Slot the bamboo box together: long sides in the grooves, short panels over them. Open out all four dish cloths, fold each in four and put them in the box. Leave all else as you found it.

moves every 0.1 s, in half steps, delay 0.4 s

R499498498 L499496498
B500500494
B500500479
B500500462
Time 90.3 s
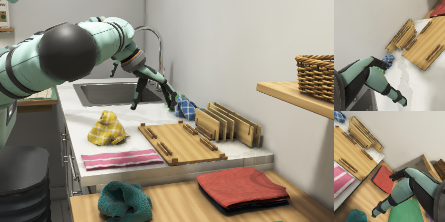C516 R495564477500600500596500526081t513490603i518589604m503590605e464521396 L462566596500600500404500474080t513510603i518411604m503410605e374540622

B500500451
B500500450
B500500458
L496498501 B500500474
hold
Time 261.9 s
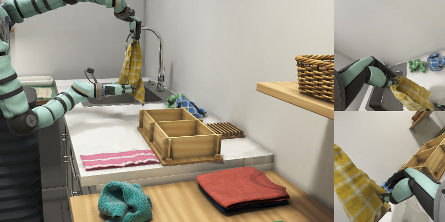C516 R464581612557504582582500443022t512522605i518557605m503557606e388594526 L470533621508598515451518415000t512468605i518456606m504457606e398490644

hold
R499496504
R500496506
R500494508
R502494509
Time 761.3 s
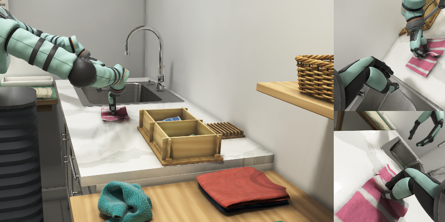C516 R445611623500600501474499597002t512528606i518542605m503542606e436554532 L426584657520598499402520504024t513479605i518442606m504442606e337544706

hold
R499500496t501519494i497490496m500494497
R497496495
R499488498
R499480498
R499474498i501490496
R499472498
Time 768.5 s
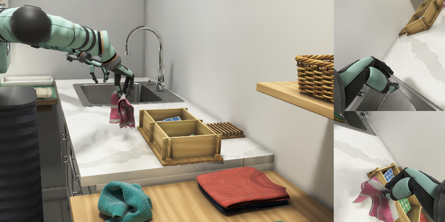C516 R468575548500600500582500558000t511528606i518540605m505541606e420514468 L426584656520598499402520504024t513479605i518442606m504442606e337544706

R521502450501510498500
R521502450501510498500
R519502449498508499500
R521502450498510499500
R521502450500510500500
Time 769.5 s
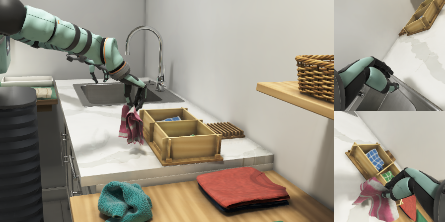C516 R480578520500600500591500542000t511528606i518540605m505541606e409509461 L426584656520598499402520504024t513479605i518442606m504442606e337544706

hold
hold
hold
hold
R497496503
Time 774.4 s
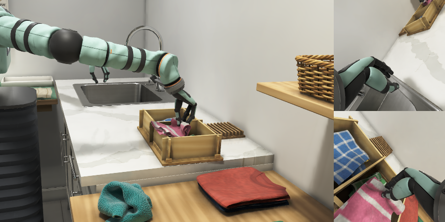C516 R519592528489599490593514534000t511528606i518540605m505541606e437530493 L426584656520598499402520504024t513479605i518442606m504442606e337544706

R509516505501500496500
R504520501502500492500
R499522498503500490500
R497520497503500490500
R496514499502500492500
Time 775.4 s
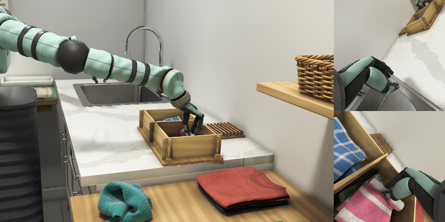C516 R524602530496600493594506534000t511528606i518540605m505541606e438537500 L426584656520598499402520504024t513479605i518442606m504442606e337544706

R496496499t503517494i499493497m499495497
Rt502509497i500502500m499503499
Rt502499499i500512501m499511499
Rt502495499i500516501m500514500
Rt501493499i500515499m500512500
Rt500495500i500508499m500506500
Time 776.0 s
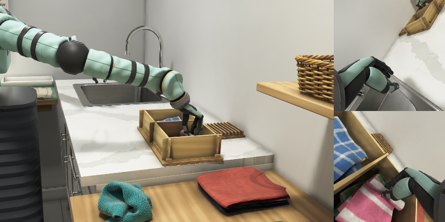C516 R524602530497600493594506534000t511528605i517540605m503542606e438537499 L426584656520598499402520504024t513479605i518442606m504442606e337544706

hold
hold
hold
R496494499
hold
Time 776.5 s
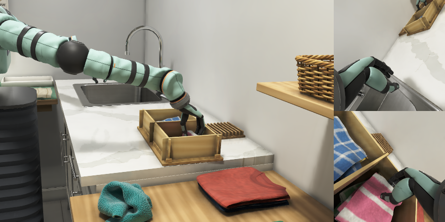C516 R524602530497600493594506534021t513523605i518556605m503556605e438537499 L426584656520598499402520504024t513479605i518442606m504442606e337544706

hold
R496494499
R494492498
R496490499
R498486501
R498484501
R496486499
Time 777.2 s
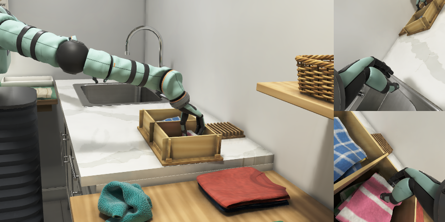C516 R524601530497600493594506534021t513523605i518556605m503556605e438537499 L426584657520598499402520504024t513479605i518442606m504442606e337544706

hold
hold
hold
R498492501
R498488501
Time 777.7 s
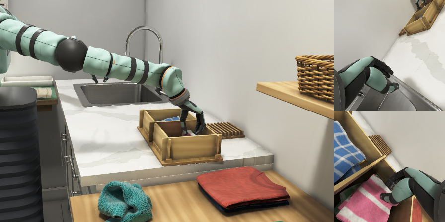C516 R524599530497600493594506534021t513523605i518556605m503556605e438535498 L426584656520598499402520504024t513479605i518442606m504442606e337544706

R498482499i500499501
R498480499
R496478499
R496476499
R496472499501500498500
R496470499503500497500
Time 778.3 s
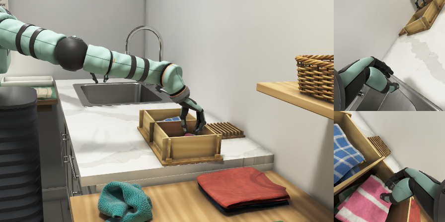C516 R524596530497600493594506534021t513523605i518556606m503556605e438534497 L426584656520598499402520504024t513479605i518442606m504442606e337544706

R496474499e502484494
R496482501
R496488499
hold
hold
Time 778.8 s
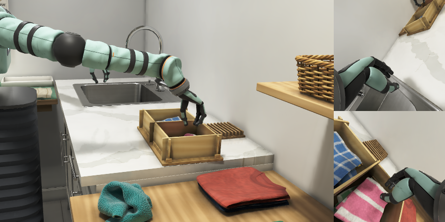C516 R524590530498600494594504534021t513523605i518555606m503556605e437530494 L426584656520598499402520504024t513479605i518442606m504442606e337544706

hold
R493486502501500498500t500495500i500506500m500505500 Lt500505500i500496500m500495500
R487474502t500490500i500511500m500510500 Lt500510500i500490500m500490500
R481460501503500497500t500485500i500516500m500515500 Lt500515500i500485500m500485500
R477450501t500483500i500517500m500517500 Lt500517500i500483500m500483500
R470448504503500497500t500481500i500518500m500518500 Lt500518500i500482500m500482500
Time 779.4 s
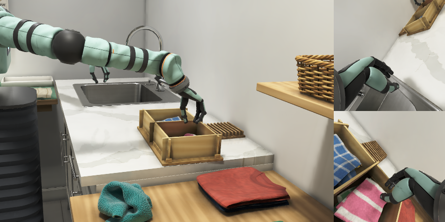C516 R524588530498600494594504534021t513522605i518555606m503556605e437529493 L426584656520598499402520504025t513479605i518442606m504442606e337544706

R461452505506500495500t500482499i500514500m500518500 Lt500517498i500485498m500483499
R447456509506498495500t500487498i500511498 Li500490498
R438460513506498495500i500506498
R431462513506498493500 Li500497499m500498500
R431464513506498493500m500501500
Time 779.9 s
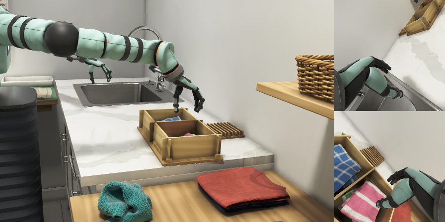C516 R518577531502600497594499534069t512499605i518581606m503580606e433522484 L426584656520598499402520504072t512502605i518417606m504419606e337544706

R432466511506498495500
R433470509506498495500
R432478503506498495500
R434486497504500495500
R435490495504500495500
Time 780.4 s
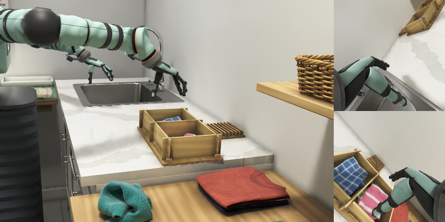C516 R501567535509600502593491535081t512490603i518587605m503589606e423514472 L426584656520598499402520504080t512510603i518411604m504410605e337544706

R435492495504500495500
R435492495502500494500
R437492494502500494500
R447492495504500495500
R463494497
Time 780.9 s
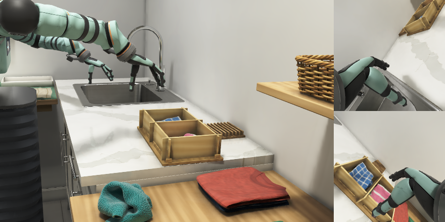C516 R483563535515599506592484535081t512490603i518587605m503589606e413508463 L426584656520598499402520504080t512510603i518411604m504410605e337544706

R480496498
hold
hold
hold
hold
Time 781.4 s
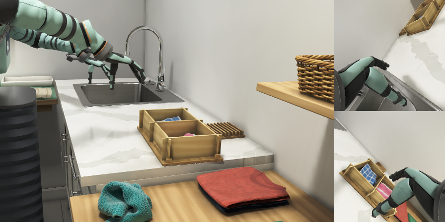C516 R470562534519598508591479535081t512490603i518587605m503589606e406503460 L426584656520598499402520504080t512510603i518411604m504410605e337544706

hold
L496496501
L495496503
hold
L498498499
hold
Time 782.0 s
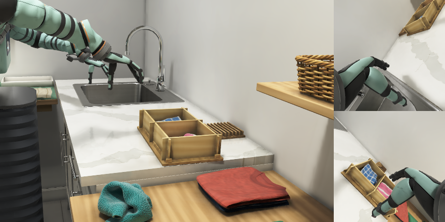C516 R470562534519598508592480535081t512490603i518588605m503589606e405503460 L426584656520598499402520504080t512510603i518411604m504410605e337544706

hold
hold
hold
hold
hold
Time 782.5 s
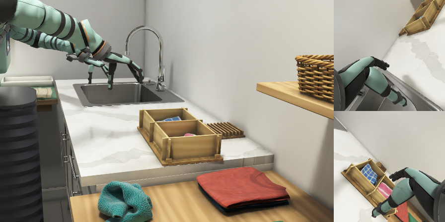C516 R470562534519598508592480535081t512490603i518588605m503589606e406503460 L426584657520598499402520504080t512510603i518411604m504410605e337544706

hold
hold
hold
hold
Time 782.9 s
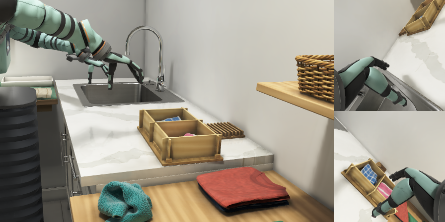C516 R470562534519598508592480535081t512490603i518588605m503589606e406503460 L426584657520598499402520504080t512510603i518411604m504410605e337544706

hold
hold
hold
hold
hold
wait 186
done
